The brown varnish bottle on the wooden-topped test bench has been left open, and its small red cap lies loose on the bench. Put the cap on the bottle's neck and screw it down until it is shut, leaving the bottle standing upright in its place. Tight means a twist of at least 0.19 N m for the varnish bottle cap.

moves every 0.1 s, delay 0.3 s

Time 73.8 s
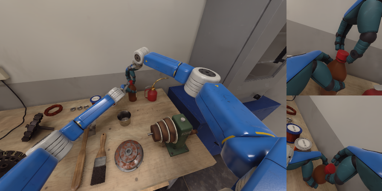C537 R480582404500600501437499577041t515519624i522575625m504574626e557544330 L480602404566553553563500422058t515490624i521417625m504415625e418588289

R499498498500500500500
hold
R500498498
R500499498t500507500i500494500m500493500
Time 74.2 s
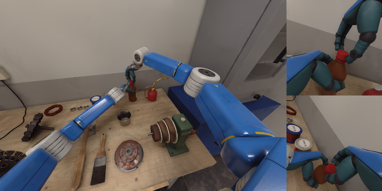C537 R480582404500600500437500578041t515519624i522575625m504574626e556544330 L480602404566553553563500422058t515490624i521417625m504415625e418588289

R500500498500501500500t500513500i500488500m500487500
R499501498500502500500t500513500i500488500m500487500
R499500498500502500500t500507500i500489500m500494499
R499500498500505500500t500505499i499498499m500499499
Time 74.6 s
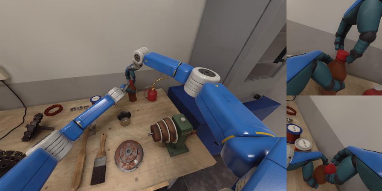C537 R479582404500600500437500578035t515522624i522572625m504571626e557544330 L480602404566553553563500422058t515490624i521417625m504415625e418588289

R499500499500517500500t501513496i499494498m501497498
R500500499500531500500t502521493i499490496m501494497e490496501
R499500498500540500500t503522493i499488496m501493497
R499499498500543500500t503523493i499486496m500491497
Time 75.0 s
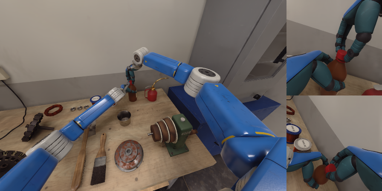C537 R479582404500600500441500581026t514525625i522566626m504565626e556543330 L480602404566553553563500422058t516490624i521417625m504415625e418588289

R499499499500544500500
R499499499500544500500t504522493i499486496
R499499498500544500500
R499499498500543499500
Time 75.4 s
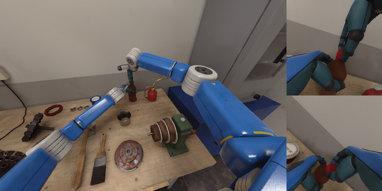C537 R479583404500600500489500599024t514527624i522566625m504565626e549541330 L480602404566553553563500422058t516490624i521417625m504415625e418588289

R500499498500539499500
R500499498500533500500
R500498498500520500500
hold
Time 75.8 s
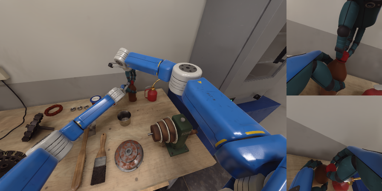C537 R479583404500600500546500589023t515527624i522566626m504565626e531539327 L480602404566553553563500422058t516490624i521417625m504415625e418588289

hold
hold
hold
hold
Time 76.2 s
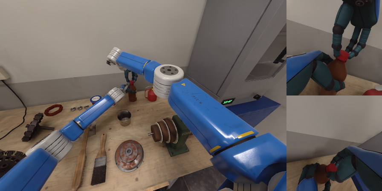C537 R479583404500600500565500576023t515527624i522566626m504565626e522539324 L480602404566553553563500422058t516490624i521417625m504415625e419588289

R501498497
R502498497
hold
hold
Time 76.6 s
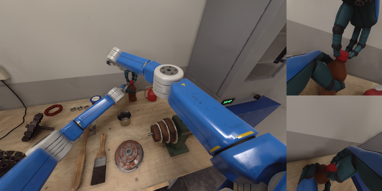C537 R479583404500600500565500576023t515527624i522566626m504565626e522539324 L480602404566553553563500422058t516490624i521417625m504415625e418588289

hold
Rt502517496i499489497m500494498
Rt501506499i500496499m500498499
R501498497500499500500t500499500i500501500m500501500
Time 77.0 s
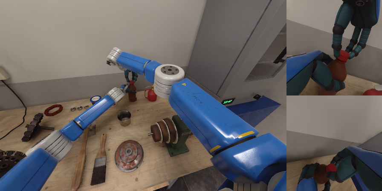C537 R480583404500600500565500576023t515527624i522566626m504565626e523539324 L480602404566553553563500422058t515490624i521417625m504415625e418588289

R501498498500497500500t500497500i500503500m500503500
R501499498500491500500t500495500i500505500m500505500
R501499498500483500500t500492499i500508499m500510499
R502499498500467501500t500495500m500508500
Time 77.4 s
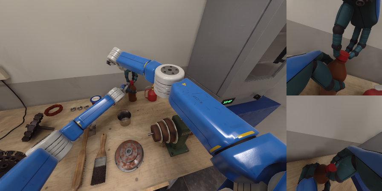C537 R480583404500600500564500576027t515525625i522567626m504566626e524539325 L480602404566553553563500422058t515490624i521417625m504415625e418588289

R502498499500453501500i499503500m501504500
R503498499500449500500e555507508
R501498499500450500500
R500499499500451500500
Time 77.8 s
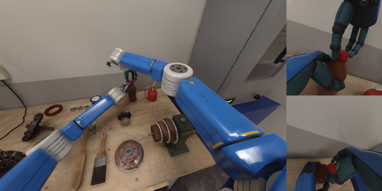C537 R480583404500600500538500593041t515519624i522575625m504575625e541539329 L480602404566553553563500422058t516490624i521417625m504415625e419588289

R499498499500453501500
R500498499500459501500
R500498499500467501500
R500498499500480500500
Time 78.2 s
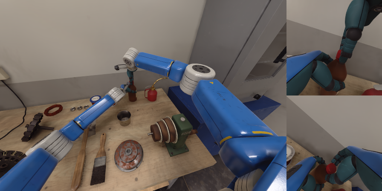C537 R480583404501600500472500596041t515519625i521574626m504575626e555542330 L480602404566553553563500422058t516490624i521417625m504415625e418588289

R499499499500491500500
hold
R499498498
hold
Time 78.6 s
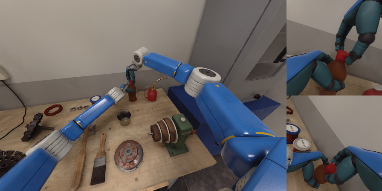C537 R480582404500600500438500578041t515519625i521574626m504575626e557544330 L480602404566553553563500422058t516490624i521417625m504415625e418588289

R500498498500501500500t500514500i500488500m500488500
R499499499500502500500
R499499499500502499500t500514500i500487500m500487500
R499499498500503499500t501507498i500496499m500499499
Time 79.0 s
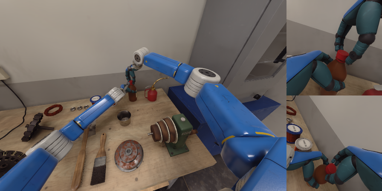C537 R479582404500600500437500578041t515519625i521574626m504574626e557544330 L480602404566553553563500422058t516490624i521417625m504415625e418588289

R499499498500511500500t502519493i500490496m500497497
R500500498500524500500t502524491i499487494m500496496
R500499499500536500500m500494497
R499498499500542500500t503523492i499484495m500491497
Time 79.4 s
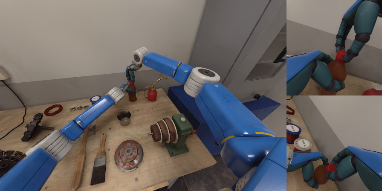C537 R479582404500600500440500580026t515526626i521566626m504566626e556544330 L480602404566553553563500422058t516490624i521417625m504415625e418588289

R499497498501545500500t504523492i499483495 Lt501466493m501512499
R499497498501545500500
R500497498500544500500
R500497499500544500500
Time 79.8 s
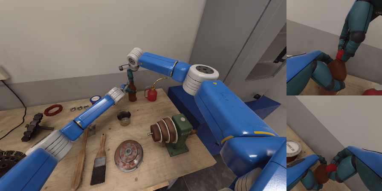C537 R479583404500600500483500599023t514528624i521566625m504566625e550540330 L480602404566553553563500422058t516490624i521417625m504415625e418588289

R500497498500541500500
R499497498500536499500
R500497497500526499500
hold
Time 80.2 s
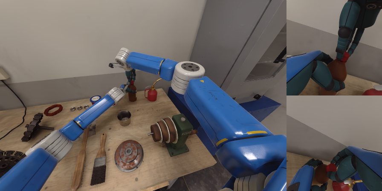C537 R479583404500600500541500591023t514528624i521566625m504566625e533538327 L480602404566553553563500422058t515490624i521417625m504415625e418588289

R502497497501504500500t505526491i499482494
hold
hold
R502497498500499500500t503520494i499487496m500494498
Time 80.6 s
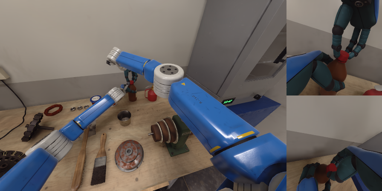C537 R479583404500600500566500575023t514528624i521566625m504566625e523539324 L480602404566553553563500422058t515490624i521417625m504415625e419588289

Rt501507498i500495499m500498499
R501497498500498500500t500499500i500501500m500501500
R501497498500497500500t500497500i500503500m500503500
R501498498500491500500t500496500i500505500m500505500
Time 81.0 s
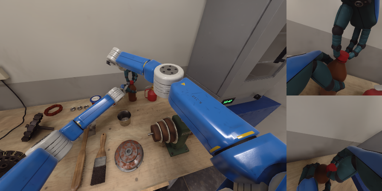C537 R479583404500600500566499575024t515528624i521566625m504566625e523539324 L480602404566553553563500422058t515490624i521417625m504415625e418588289

R501498498500483500500t500492500i500508500m500509500
R502499498499467500500t500494500i500506500m500506500e545503513
R502499498499454501500i500503500
R502499499500448501500t500499500
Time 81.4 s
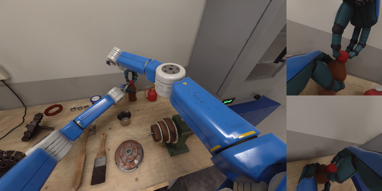C537 R479582404501600501559499580032t515524624i521570625m504570625e529538326 L480602404566553553563500422058t515490624i521417625m504415625e419588289

R501498499500449501500i500499500
R500498499500450500500
R499498499500452500500
R499499499500458501500 Lt503466492
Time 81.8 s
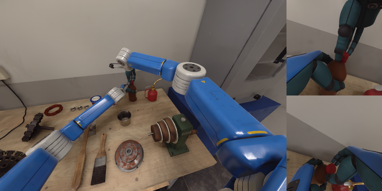C537 R479583404500600500505500600041t515519624i521575626m504575625e549540330 L480602404566553553563500422058t515490624i521417625m504415625e418588289

R500499499500465501500
R500499499500479500500
hold
hold
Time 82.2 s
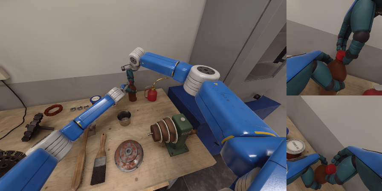C537 R479583404500600500447500585041t515519624i521574626m504575625e556544330 L480602404566553553563500422058t515489624i521417625m504415625e418588289

hold
hold
hold
R499499499
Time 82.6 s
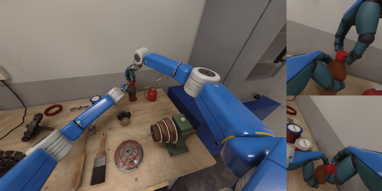C537 R479583404500600500437500577041t515519624i521574626m504575625e556544330 L480602404566553553563500422058t516489624i521417625m504415625e418588289

R498499499
hold
hold
hold
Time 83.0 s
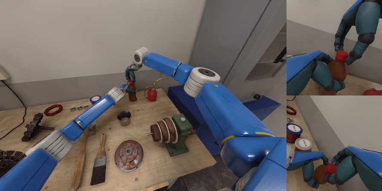C537 R479583404500600500437500578041t515519624i521574626m504575625e556544330 L480602404566553553563500422058t516490624i521417625m504415625e418588289

R500499498t501506500i500494500m501494500
R500499498500502500500t501512500i500488500m501488500
Rt500512500i500487500m500488500
R500498498500505500500t500511500i500494500
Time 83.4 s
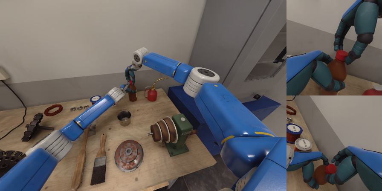C537 R479583404500600500437500578041t515519624i521574626m504574625e556544330 L480602404566553553563500422058t516490624i521417625m504415625e418588289

R500498498500514500500t500506498i500495498m500499499
R500499498500525500500t502518494i499488495m500496497
R499499498500532500500t504528490i499481493m501491496
R499498498501534500500t505531488i499479492m501489496
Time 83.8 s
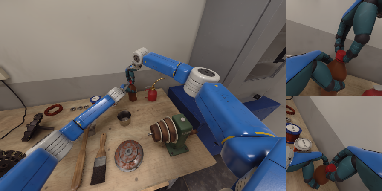C537 R479583404500600500441500581025t515525626i521566626m504565626e556543330 L480602404566553553563500422058t516490624i521417625m504415625e418588289

R499497498501534500500t505531488i499478492
R500497499500534500500
R500497499500534500500m500488495
R500497498500533500500t509530489i497480493
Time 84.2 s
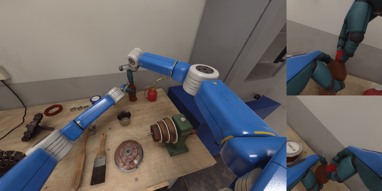C537 R479583403500600500478500598023t513527624i522565625m505565625e552540330 L480602404566553553563500422058t516490624i521417625m504415625e418588289

R500497497500526500500
R500497498500518500500t513531488m500487495
R501497498500513500500
R501498498500497500500t515531488 L501498499500500500500
